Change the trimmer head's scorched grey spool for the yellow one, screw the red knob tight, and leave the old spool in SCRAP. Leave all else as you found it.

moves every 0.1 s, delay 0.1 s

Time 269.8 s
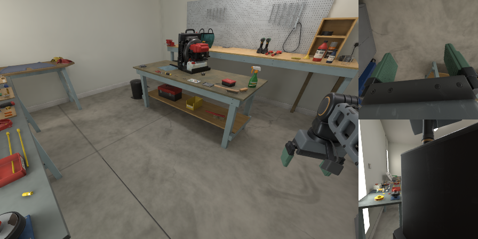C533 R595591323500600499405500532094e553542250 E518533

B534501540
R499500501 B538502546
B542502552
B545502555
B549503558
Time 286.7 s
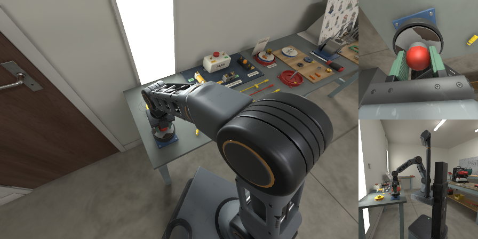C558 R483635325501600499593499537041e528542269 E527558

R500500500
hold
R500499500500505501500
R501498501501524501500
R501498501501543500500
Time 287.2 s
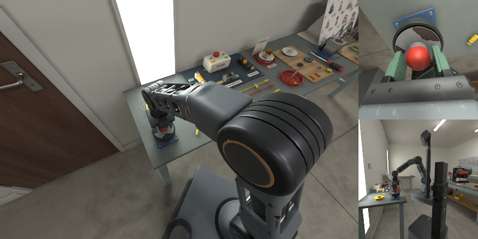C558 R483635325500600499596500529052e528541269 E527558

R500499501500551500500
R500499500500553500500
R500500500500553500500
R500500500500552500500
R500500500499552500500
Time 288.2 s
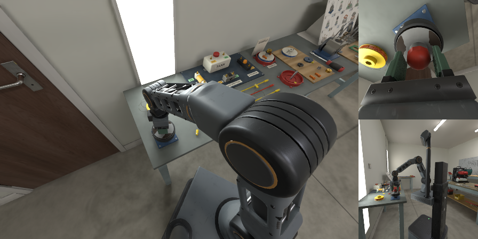C558 R483635325500600500488500401052e528541269 E527558

R500500500499552500500
R500500500499552500500
R500501500500553500500
R500501500500553500500
R500500500500552500500
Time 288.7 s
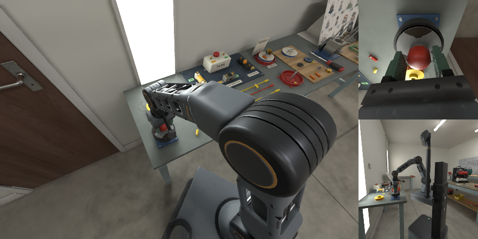C558 R483635325500600500409500458052e528541269 E527558

R500500500500552500500
R500500500500552500500
R500500500500552500500
R500500500500553501500
R500500500500553501500
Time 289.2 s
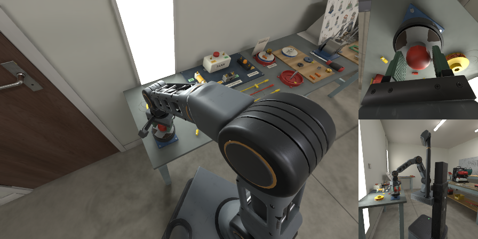C558 R483635325500600501416500554052e528541269 E527558

R500500500499552500500
R500500500499552500500
R500500500500553500500
R501500499500552500500
R500500499500550500500
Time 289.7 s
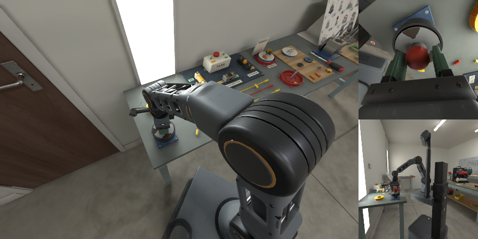C558 R483635325500600500501500600052e528541269 E527558

R500500500500545500460
R500500500500528500460
R500500500500511500460
hold
R500500500500500500460
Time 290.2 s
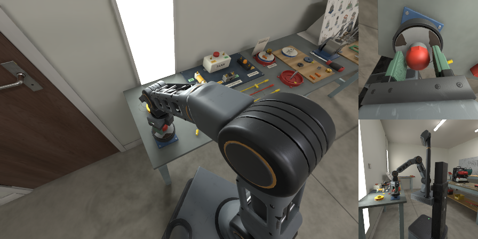C558 R483635325500600500553500585044e528541269 E527558

R501500501500500500460
R501500501500500500490
R501500501500500500490
R500500501500500500490
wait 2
R500500501500477500500
R501500501500455500500
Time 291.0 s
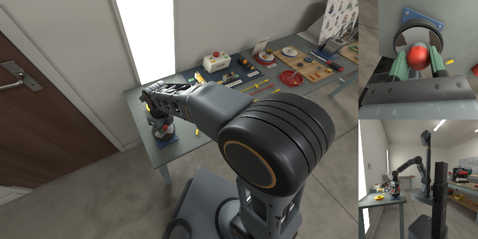C558 R483635325500600500541500591041e528542269 E527558

R501500501500448500500
R501500501500447500500
R500500501500446500500
R500500500501446500500
R501500500501447500500
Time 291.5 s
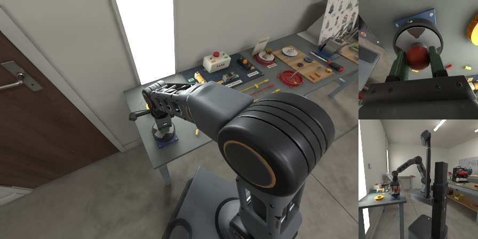C558 R483635325500600500445500584041e528542269 E527558

R501500500501447500500
R501500500501447500500
R501500500501448500500
R501500500501448501500
R501500500501447501500
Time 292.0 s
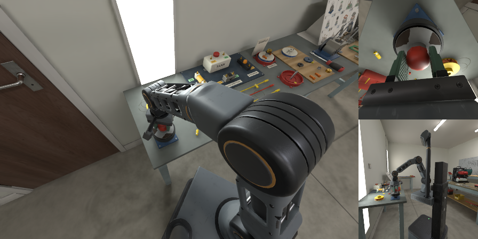C558 R483635325500600500400500498041e528542269 E527558

R501500500501447501500
R501500500500448501500
R501500500500448501500
R501500500500447501500
R501500500500447501500
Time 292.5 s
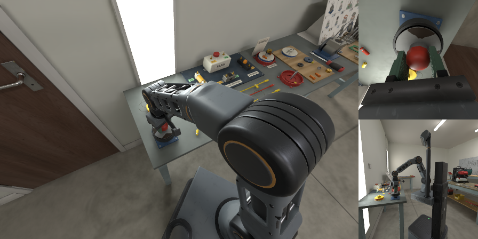C558 R483635325500600500449500414041e528542269 E527558

R501500500500448501500
R501500500500448501500
R501500500500447501500
R501499500500447500500
R501499501500448500500
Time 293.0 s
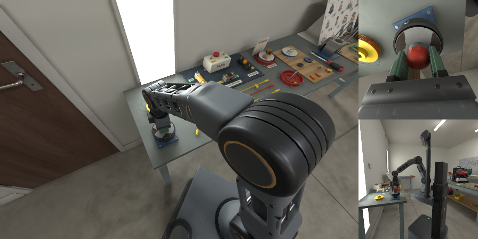C558 R483635325500600500546500411041e528541269 E527558

R501499501500448500500
R501499501500447500500
R501498501500447500500
R501498501501448500500
R501498501501448500500
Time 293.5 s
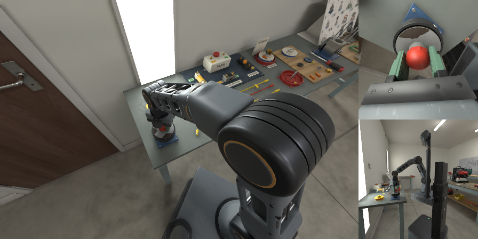C558 R483635325500600499600499491041e528541269 E527558

R501497501501451500500
R501497501500469501500
hold
hold
hold
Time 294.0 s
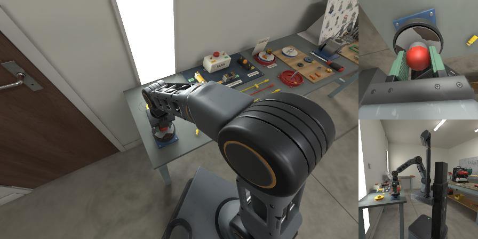C558 R483635325501600499593499538041e528542269 E527558

R501500500500500500500
hold
hold
hold
R500500500500500500500
hold
hold
hold
R500500500500500500511
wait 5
R501499500500506500500
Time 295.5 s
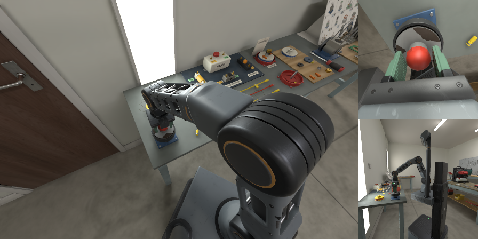C558 R483635325501600499592499538052e528542269 E527558

R501499501500526501500
R501498501500544501500
R500498500500551500500
R500499500500552499500
R500500500500552500500
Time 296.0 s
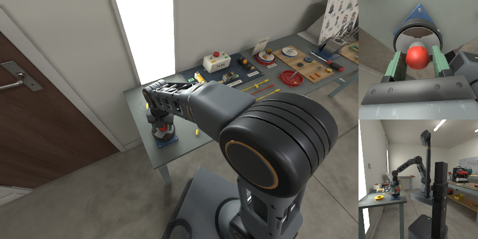C558 R483634325500600500596500472052e528541268 E527558

R500501500500553500500
R500500500499553500500
R500500500499552500500
R501500500500552500500
R500500500500552500500
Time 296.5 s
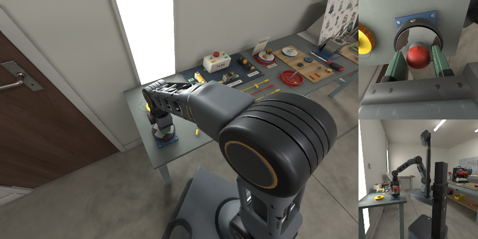C558 R483634325500600500528500404052e528541268 E527558

R500500500500553500500
R500500500500553500500
R500500500500552500500
R500500500499552500500
R500500500499552500500
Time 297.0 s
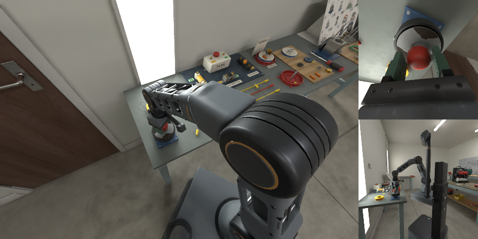C558 R483634325500600500434500425052e528541269 E527558

R500500500500552500500
R500500500500553500500
R500500500500553500500
R501501500500552500500
R500501500500552500500
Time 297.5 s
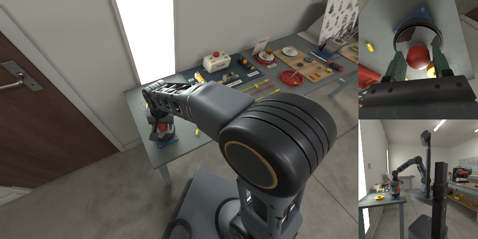C558 R483634325500600500401500517052e528541268 E527558

R500500500500553501500
R500500500500552501500
R500500500499552500500
R500500500499553500500
R500500500500553500500
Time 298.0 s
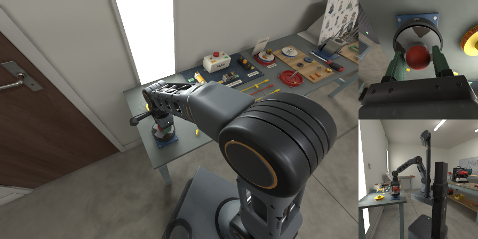C558 R483635325500600500462500592052e528541269 E527558

R501500499500552500500
R500500500500550500500
R500500500500544500460
R500500500500528500460
R500500500500511500460
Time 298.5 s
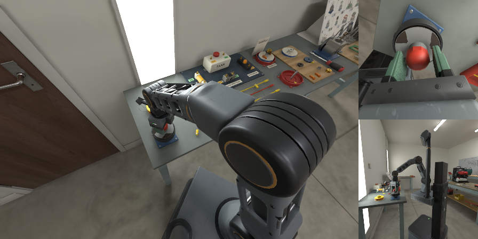C558 R483635325500600500549500587052e528541269 E527558

R500500500500503500460
R501500500500500500460
R501500500500499500490
R501500500500500500490
R501500500500500500490
hold
